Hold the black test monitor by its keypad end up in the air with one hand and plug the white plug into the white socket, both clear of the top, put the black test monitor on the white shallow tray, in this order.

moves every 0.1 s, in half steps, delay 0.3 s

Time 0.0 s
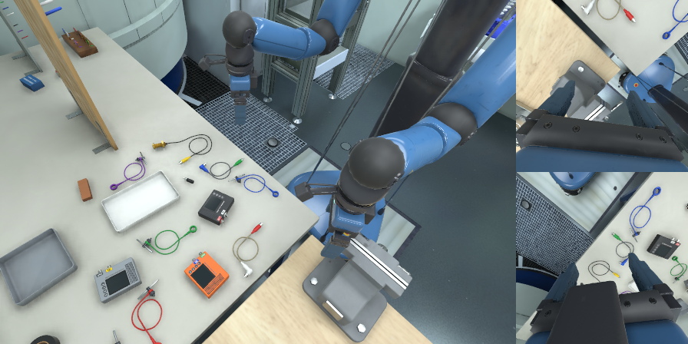C553 R493633405500600500508500400094e554599451 L545633311498600499526502597094e608596357

hold
B501499501
B504495504
B509489508
B514484512
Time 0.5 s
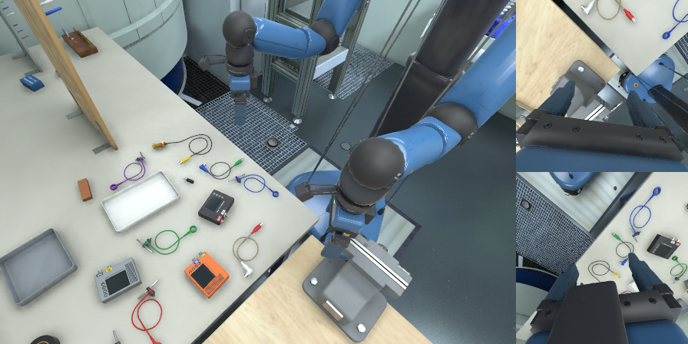C553 R493633405500600500508500400094e554599451 L545633311498600499526502597094e608596357

B518480516
B522476519
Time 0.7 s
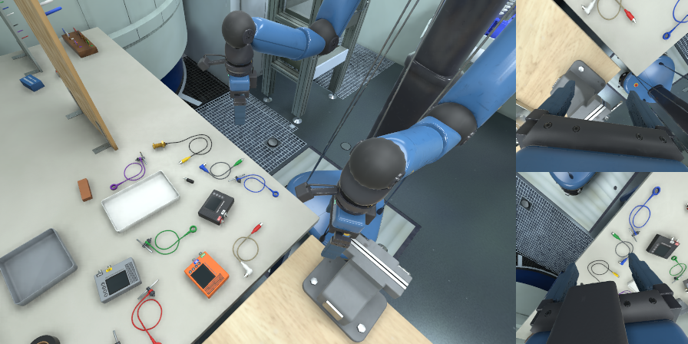C553 R492632404499600500509500400094e553599451 L545632310497600499525502597094e607596357

B525472522
B528468525
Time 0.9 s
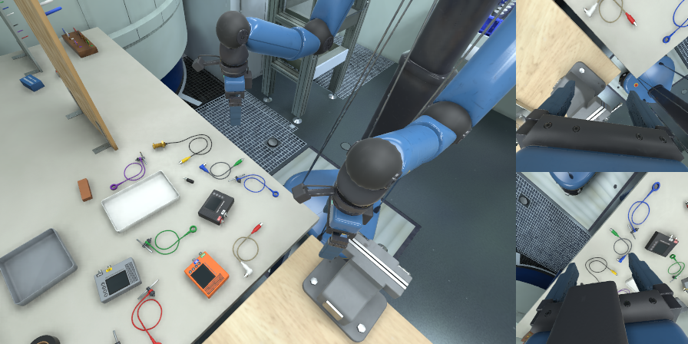C553 R490632403499600500510500401094e548599451 L543632310497600499523502597094e604596358

B530466527
B532464529
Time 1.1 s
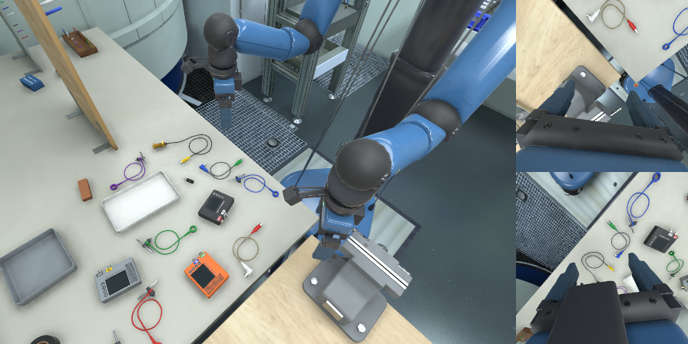C553 R481633400500600500514500401094e541599450 L539632309498600498520502598094e600596359

B533463530
B534462530
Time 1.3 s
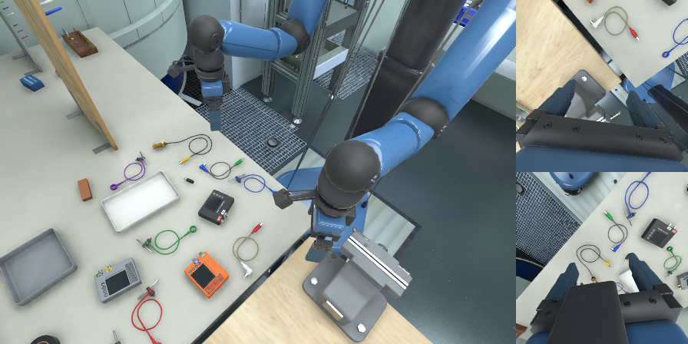C553 R474633397500600500518500402094e532599449 L535633308498600498516502599094e594596361

B534462530
B534463530
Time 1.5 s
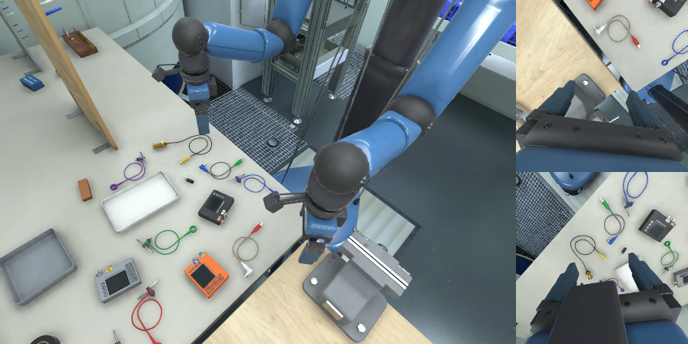C553 R465632393500600500522500403094e521599448 L530632307498600498511502599094e587596362

B533464529
B530466527
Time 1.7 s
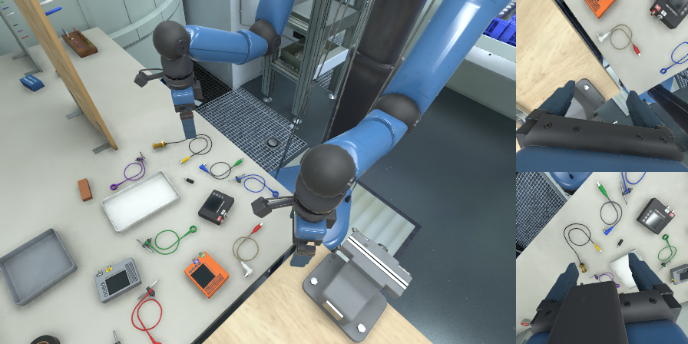C553 R456633388500600500527500404094e510599446 L525632306498600498507502600094e580596363

B527469525
B525472522
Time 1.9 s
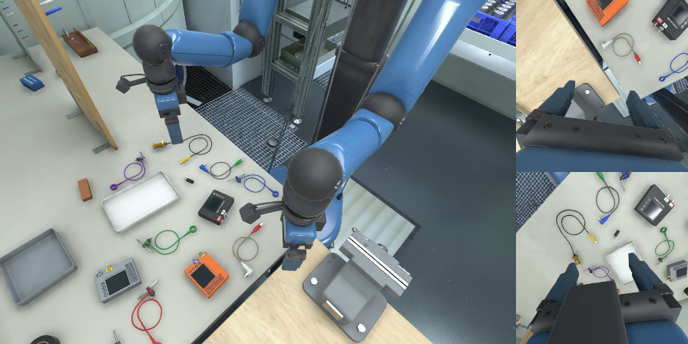C553 R448633383500600500531500405094e499599443 L521633304498600498502502600094e573596364

B522475519
R503498500 B518479516
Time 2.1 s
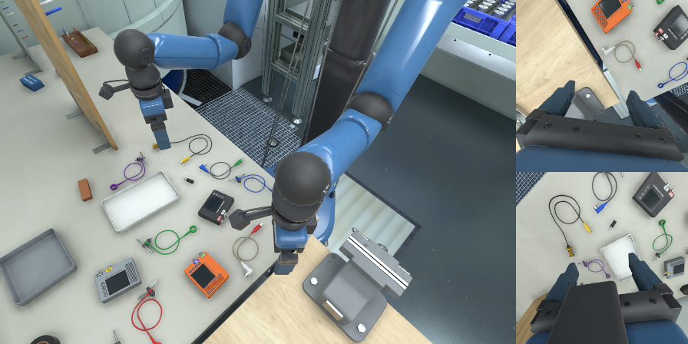C553 R441633378500600500535500406094e489599440 L517633302498600498498502600094e566596365

B513484513
B509490509
